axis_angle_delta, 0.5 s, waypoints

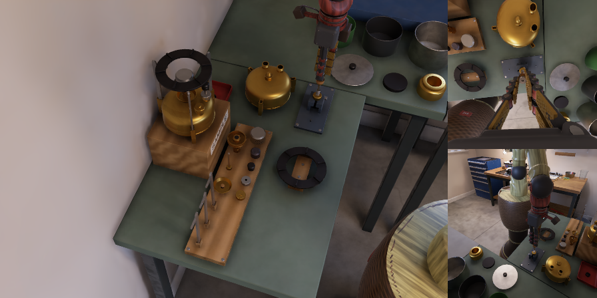R 578 -227 156, 0 0 -100, 35 -94 0, 16. Camera 83 616 1162, 41 -40 -82, -71 -70 -2

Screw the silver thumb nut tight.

position: 0.0 -0.1 0.1; rotation: 0.01 0.01 -1.00 29.2; gripper: 3.1
